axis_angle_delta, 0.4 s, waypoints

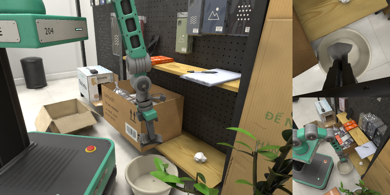R 429 201 312, 16 11 -98, 55 -83 0, 7. Camera 527 -540 785, -15 92 -36, 99 16 0

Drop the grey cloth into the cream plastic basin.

position: 0.0 0.1 -9.6; rotation: 0.25 -0.97 0.02 0.5; gripper: 0.4
